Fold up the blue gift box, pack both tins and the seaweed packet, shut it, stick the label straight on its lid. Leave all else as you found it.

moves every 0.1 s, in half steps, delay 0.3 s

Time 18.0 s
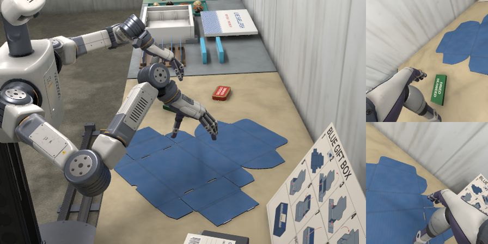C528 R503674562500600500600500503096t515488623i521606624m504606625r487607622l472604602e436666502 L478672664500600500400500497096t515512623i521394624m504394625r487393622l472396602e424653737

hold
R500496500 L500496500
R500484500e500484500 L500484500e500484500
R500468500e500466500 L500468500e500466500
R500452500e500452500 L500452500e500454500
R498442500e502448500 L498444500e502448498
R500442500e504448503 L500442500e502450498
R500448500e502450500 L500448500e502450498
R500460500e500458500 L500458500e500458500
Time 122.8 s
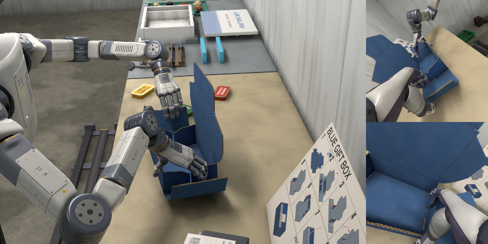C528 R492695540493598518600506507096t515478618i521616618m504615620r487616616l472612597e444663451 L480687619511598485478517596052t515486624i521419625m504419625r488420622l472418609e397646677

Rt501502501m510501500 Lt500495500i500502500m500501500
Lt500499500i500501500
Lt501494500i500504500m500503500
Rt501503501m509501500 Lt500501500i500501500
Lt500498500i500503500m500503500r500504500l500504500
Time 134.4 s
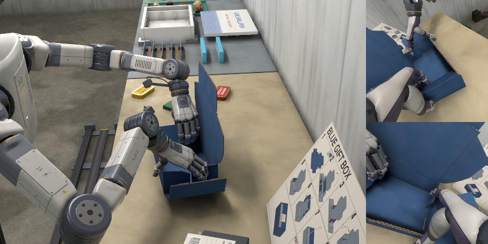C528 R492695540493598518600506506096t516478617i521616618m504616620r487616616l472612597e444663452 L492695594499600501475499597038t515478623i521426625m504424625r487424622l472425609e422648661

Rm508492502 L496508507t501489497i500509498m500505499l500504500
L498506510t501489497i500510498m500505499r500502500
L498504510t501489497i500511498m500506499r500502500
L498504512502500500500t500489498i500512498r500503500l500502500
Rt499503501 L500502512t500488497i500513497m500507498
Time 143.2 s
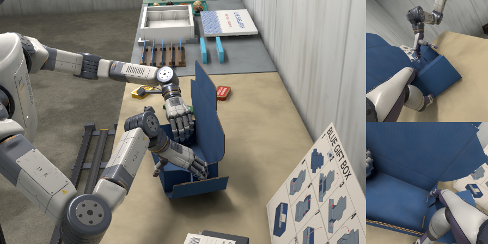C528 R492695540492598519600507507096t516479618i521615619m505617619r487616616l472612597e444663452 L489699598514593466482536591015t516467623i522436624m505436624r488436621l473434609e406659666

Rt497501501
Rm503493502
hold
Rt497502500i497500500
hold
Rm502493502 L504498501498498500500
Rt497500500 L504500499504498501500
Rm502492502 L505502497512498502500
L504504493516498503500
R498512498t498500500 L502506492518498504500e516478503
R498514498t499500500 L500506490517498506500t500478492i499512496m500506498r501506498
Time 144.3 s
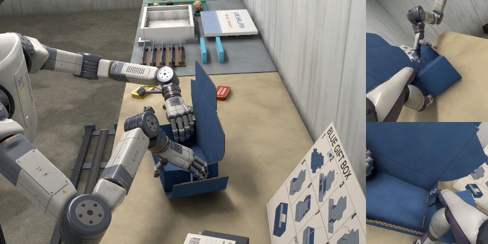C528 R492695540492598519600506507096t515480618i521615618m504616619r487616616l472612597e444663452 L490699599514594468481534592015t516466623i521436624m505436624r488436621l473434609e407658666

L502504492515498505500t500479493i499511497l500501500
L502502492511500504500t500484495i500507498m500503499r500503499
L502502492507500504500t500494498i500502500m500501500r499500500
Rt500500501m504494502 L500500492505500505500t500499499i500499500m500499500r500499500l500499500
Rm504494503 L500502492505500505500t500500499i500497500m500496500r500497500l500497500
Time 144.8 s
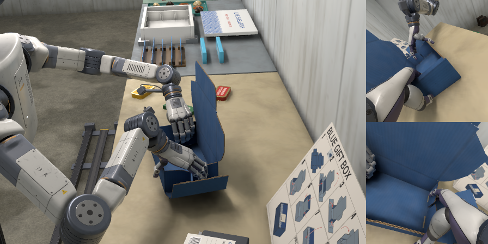C528 R492696540493598519600506507096t514479618i521615618m503615619r487616616l472612597e444663452 L490700598511598482479520596014t515467624i521438624m504438623r488438620l473436609e411653666

L500502492507500506500t501497499i500499500m500499500r500499500l500499500
Ri498499501 L500504492507500506500t501498499i500498500m500498500r500497500l500498500
Rm504494502 L499504494507500507500t501500499i500496500m500496500r500496500l500496500
L497506493504500511500t502499499
L495508493503500515500t502497499m500498501l500498500
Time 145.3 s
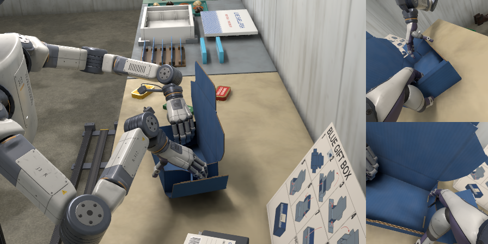C528 R492696540493598519600506507096t515477617i521615618m503616620r487616616l472612597e444663451 L489700597507599488479513597021t515472624i521435624m504435623r488436621l473434609e413652665

Rt500503501i497498500m504495501 L495510493503500517500t502496499
Rt500504501 L495510493503500517500t501500500i500501501m500501502r500500501
L497510495502500513500t500501501m500498501
R498512498 L496508497500500508500i500503501r500503501l500503500
L498504502i500505500r500504500
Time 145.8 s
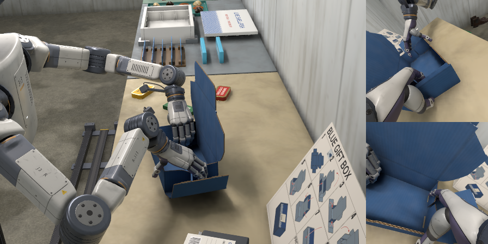C528 R492696540493598519600506507096t515477618i522615619m504616620r487616616l472612597e444663451 L488701596496600492477507597028t515474624i521431624m504431624r488432621l473431609e417651662

Ri496500499 L499502504t501489498i500504499m500503500l500503500
L499502506t502478493i500508497m500507498
L501502506t504469488i500513495m500509497r500504499
Ri496502499 L501500504t503473490r500505499
Lt503476491i499514495m500506498r501505498l500502500
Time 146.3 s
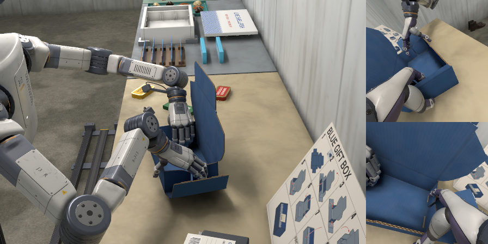C528 R492696540493598519600506507096t515479618i521614619m504616620r487616616l472612597e444663451 L487702595491599493477505597026t515474624i521434625m504431625r487435622l473434609e418651662

Rm504495501 L500498498i499514496m500506499r501505498
Rt501501500 L500498500i499515496m500506499l500503500
Ri497501500 Lt503477491m500506499r500504499
L502498500t503476491i499515495m500507499l499503500
Ri497501500 L502496500m500507498
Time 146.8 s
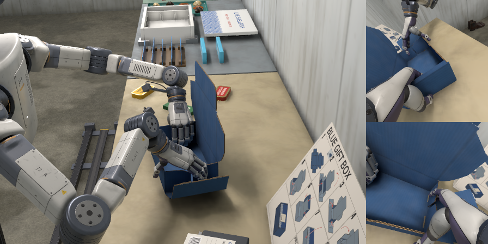C528 R492696540492598519600506507096t514479618i521615618m504616619r487616616l472612597e444663451 L487702597491599493477505597014t515466622i521438624m504437623r488438621l473436609e417651663

L502494502
Rt501500500
Rt501499500i497499500 L502496502i500516494r500504499l501502500
Rm503495502
hold
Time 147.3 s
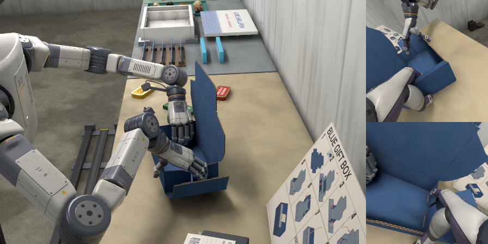C528 R492696540492598519600507507096t515479618i521617618m504616619r487616616l472612597e444663451 L486701597491599493478505597012t515465623i520438625m504438624r488438621l472439609e417651663

Ri497499500 L502498500
hold
Lt502477491m501507497r501505498
hold
Ri498500500
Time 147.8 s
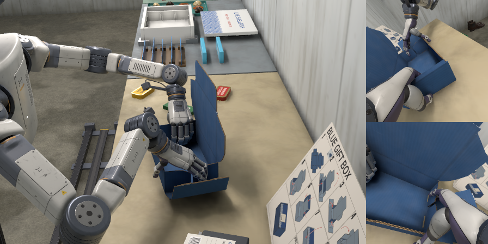C528 R492696540492598519600507507096t515478617i521616619m504616620r487616616l472612597e444663451 L486701597491599493478505597011t515465623i521439625m504438624r487439621l473439609e417651663

hold
Rt501499500
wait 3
Ri498499500
Rt502501501
hold
hold
Rt502502501 L500498502498500500500
Rm502496502 L500498502494500499500
Rt502503501 L499500504490500498500t502479492r500504499l499502499
Ri498500499 L501502506488500498500
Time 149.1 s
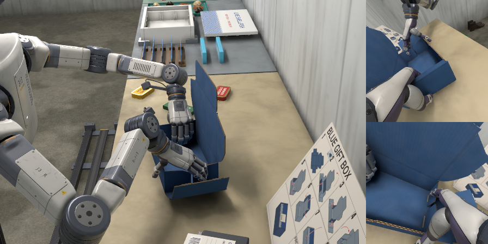C528 R492696540492598519600507507096t515477617i521615619m504616620r487616616l472612597e444663451 L486700597491599493478505597011t515464623i521439625m505439624r488439621l473440609e417651663

L501500506486498497500
Rm502495501 L501498506484498497500
Ri498501500 L501500506484498497500
L501500506484500497500
L501500506486498497500r500504499l502502500
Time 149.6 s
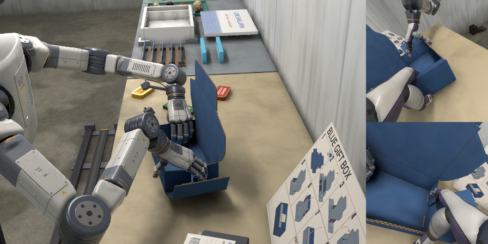C528 R492696540492598519600507507096t516478618i521615618m504616620r487616616l472612597e444663451 L486700598493599485478513597010t515464623i521439625m505439624r488439621l472440609e415652664

Rm502496501 L501498506490498498500
L501498504
Rt499502501i496498501 L502498502494496499500
Rt498502500 L502498502494496499500
Rm502496500
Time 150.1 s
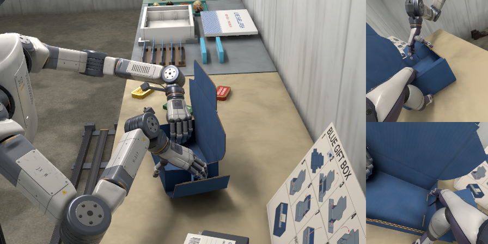C528 R492696540492598519599507508096t517478618i522617618m504615620r487616616l472612597e444663451 L486701598495597477479521595010t515465623i521440625m505440624r487441621l473440609e412655664

Rt498501500
Ri496498501m502497500
Ri495497501
Rt499500500 Lt500477491i499513495m500504499r501504499l500502499
Rm501498501
Rt499499500 L504498501496496499500
L504498501500496500500
L502500500504496501500
R499506496500502502500 L502502498506496501500
R499504496499502506500i496499500 L502504498508496502500
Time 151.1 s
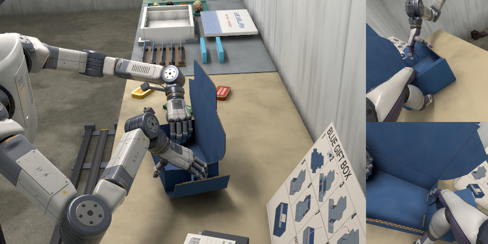C528 R492696541492598519599507508096t516479618i521615619m504615619r487616616l472612597e444663452 L486701598495597477480522595010t515465623i520440625m505440624r488441621l472440609e412655664

R500498498498502512500m502498502 L503506496511498504500t501479491i500514494m500505497r500505498
R502492498497500516500 L501506496511498504500t501477491i500516494m500508497
R502488500496500518500 L501506496511498504500
R502486502496500520500i498501499 L500506498510498502500m500506498l500501500
R501484504496500520500 L500504498506500501500m500506498l500499501
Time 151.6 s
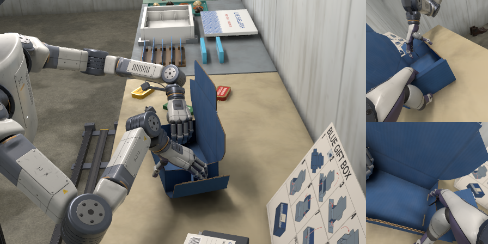C528 R491696540489598518599510507096t515478618i520614619m504616619r487616616l472612597e445663452 L486701599493598484478514597008t515463623i520441624m505441624r488441621l472441609e414653664

R502482502496500520500i499503499m503496501 Lt502478491
R502482502496500518500m504495501 Li500514495l500500501
R502486502497500514500i499504498m504494501 L500500500
R500492502498500508500 Lt502477491m500506498l500502499e504492503
Ri499504498m504493501
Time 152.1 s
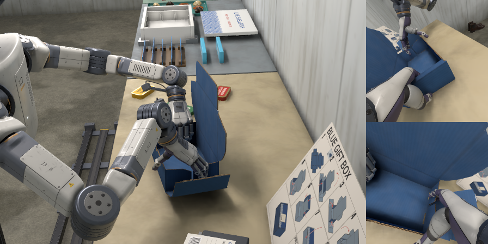C528 R491692541474595514596526507096t515478618i520613620m503618620r487616616l472612597e449660457 L486702598491599491478507597004t514462623i520443624m504443623r488443621l473441609e416652663

R500498500i499504498 L500500500502500500500
Ri499504498m504493502
Rm504493502
hold
Ri498503498
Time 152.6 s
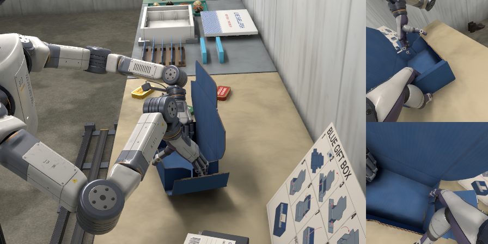C528 R491690541467594512595532506096t515478618i521615619m503617619r487616616l472612597e451659459 L486702598491599491477507597004t515462623i522443625m504443624r488443621l473442609e416651663

hold
R498498500i498504498m504493502
R496496497 L498502500
R496496497
hold
Ri497502498
hold
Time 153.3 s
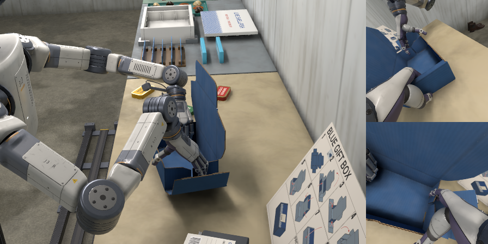C528 R491690541468594512595532506096t515478618i522616618m504617619r487616616l472612597e451659459 L486702598491599491478506597004t515462623i522443625m504443624r488443621l473442608e416651663

Rm504492502
Ri499500500m500499500
Rt501502502i498499502m500483502r500493502
Rt501505504i497495504m501452494r500465502l501482509
Rt501509505i495492504m503433470r501431479l504447505 Lt502477490i498515494m501507497
R500500500500500500500t500508504m504445456r502435453l507430479
Rm503468460r500463451l505449456
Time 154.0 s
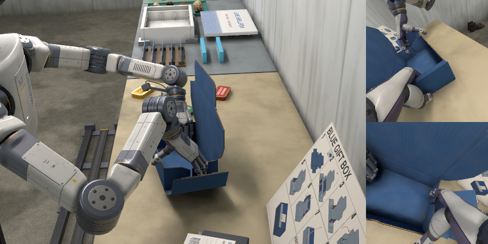C528 R491690540468594512595532506096t515478618i522614619m502614620r488615617l472612597e451659459 L486702598491599491478506597004t515462624i522443625m504443624r488443621l473442608e416651663

Rt499509503m501489475r501493471l502480460 Li500512494r501505498
Ri498500500m500498493r501499494l501498480
Rt500501500r500500498 L500500500
Rr500500498l501500498
Rt500499500r500500498
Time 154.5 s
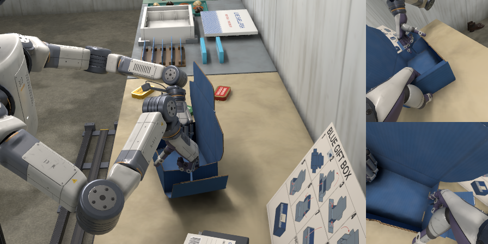C528 R491690541467594512595532506073t515487623i517606624m506544576r490540569l478539566e451659459 L486702598491599492478506597004t514463624i520444625m505444624r488443621l473442608e416651663

Rr500500498l500500499
hold
hold
R498484500
R496466501
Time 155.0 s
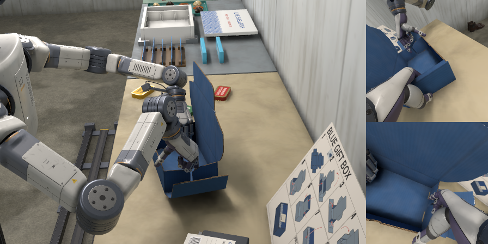C528 R491690541467594512595532506072t515487623i515606624m506543574r490540566l479539560e451659459 L486703598491599491478506597004t515462624i521444624m505444624r488443620l473442608e416651663

R495444503 Li499514494r500502499
R493434505e519468508
R495438503
R495452503
R498474502
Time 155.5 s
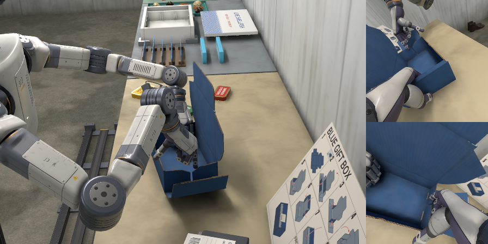C528 R490680541468594512595532506072t515487623i515606624m506543574r490540566l479539560e454655460 L486702598491599491477506597004t515462624i522444624m505444624r488443620l473442608e416651663

hold
hold
hold
Rt500499500i500501500m500500501
Rt500494497i501508496m500504512r500500506l500500501
Rt500486492i503516491m498527535r499508526l501500515
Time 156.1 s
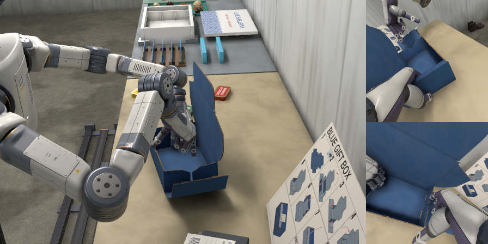C528 R489674541467594512595532506072t515487623i515606623m506543574r490540566l479539560e455652461 L486703598491599491477506597004t515462624i522444624m505444624r488443620l473442608e416651663

Rt502481487i505520486m498565538r496545547l497520540
Rt504482486i505519485m499578520r495580535l492562539
Rt500489491m500557501r498579511l488582509
Rr501549491l494562487
Rt497499498m500510495r503518492l499527483
Rt498500499r502507496l501508492
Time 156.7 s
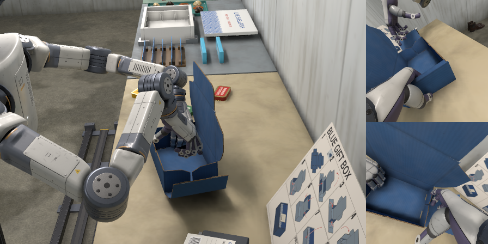C528 R489674541467594512595532506096t518466609i520627610m504613615r484598616l473577606e455652461 L486703598491599491477506597004t515462624i522444624m505444624r488443620l473442608e416651663

R491500513501498496500t499505505i500495505m500497504r502497504l502500501
R479504534500492490500t500504505m500496504l501500501
R459508569500486482500t500511509i500488510m500489510r500487510l502493508 Lt503476489
R445510599497480473500t500511508i500487510m500488509r500486509l501489510
R432512621499476467500t500510506i500486509m500488508r500486509l501489510
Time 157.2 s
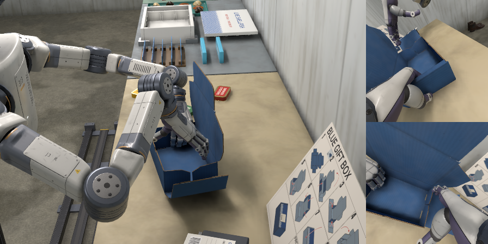C528 R488674543469594512595530507096t515466609i521628609m504627611r487628608l470622588e456652462 L486703598491599492477506597004t515462624i522444624m505444624r488443620l473442608e416651663

R428512624497474465500t500506503i500485508m500487507r500488506l500489508e517506595
R426512624499474467500t500504502i500486506m500488505r500488504l501490507e514502603
R428512622499474467500t500504502i500488504m500488503r500489502l501489507e509500608
R434514613500476469500t500506504i500491502m500489501r500487501e499504604
R443512597499480473500t500508504i500494500m500489500r500495500l500493503e496498589
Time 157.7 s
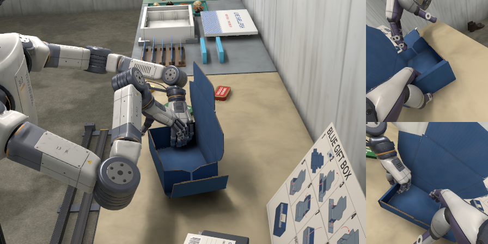C528 R475677568491599506597507525096t515479618i521608623m504609624r488608620l472607601e460655483 L486702598491599491478506597004t515462623i522444624m505443624r488443620l473442608e416651663

R462508564500488482500t500512504i500496500m500495500r500496500l500496502
R482502529t500513503i500496500m500496500r500497500
R496500507t500510501i500497500
hold
Rt500503500
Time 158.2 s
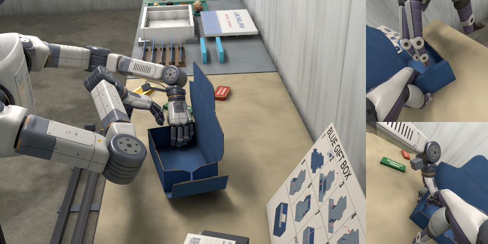C528 R463679591511599505591488540091t515489623i521595625m504594625r488596622l473593608e460654501 L486702598491599491478506597004t515462623i522444624m505443624r488443620l473442608e416651663

Ri500499500m500499500
Rt500506501i500496500m500498500
R500502498t500501500i500499500m500499500
R502510498500498498500t500505500i500498500m500499500
R504518501t500499499i500502500m500501500
R504526501
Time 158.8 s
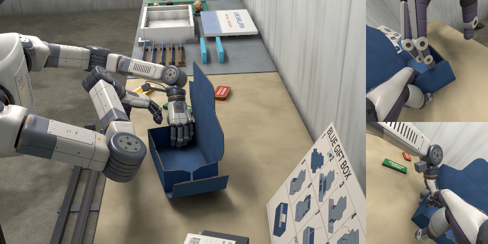C528 R462679592512599506591487540074t515502625i521590625m504592625r488593622l473594608e459655502 L486703598491599491478506597004t515462623i522444624m505443624r488443620l473442608e416651663

R504530501
R502532500i500501500 Lm500508496r500502500
R500534500
R500542498
R500550498
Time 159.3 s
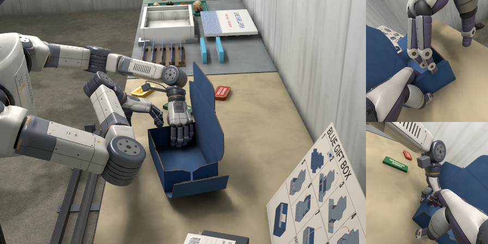C528 R463684592514599506590485541075t515502624i521592626m504592625r488593622l473594608e458657500 L486703598491599492477506597004t515462623i522444624m505443624r488443620l473442608e416651663

R502554498 Lr500504499
R502554498m501497505
R502552498m501496506
Rm501495507
R503548496 Li498515494r501505498
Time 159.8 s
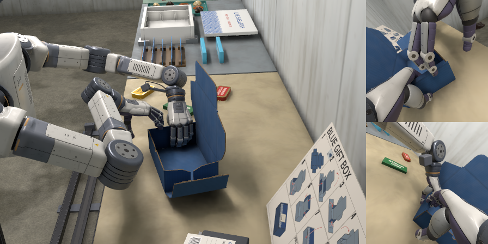C528 R463686592519598509589479540076t515502624i521592626m503593620r488593622l473594608e458658500 L486703598492599492477506597004t515462623i522444625m504443624r488443621l473442608e416651663

Rm501494508
hold
Rm502494508
Rm502495508
R505542497m502494508
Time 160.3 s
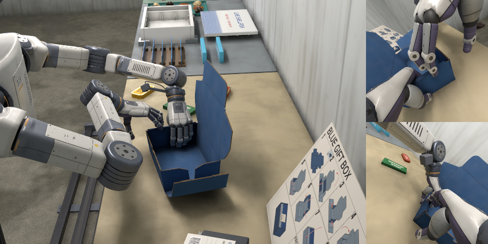C528 R463686592521597509589477540076t515502624i521592626m503594621r488593622l473594608e457659500 L486703598492599492477506597004t514462623i521444625m504443624r487444622l473442608e416651663

R505530497e503498496
R507508497t500501500i500499500m500495503r500499500l500499500
R507482497492498517500
R511452484495494513500t500506500i500496500m500498499r500495500l500497501 L502498502
R521420459501490504500i500496500m500498498l500496501 L501498506
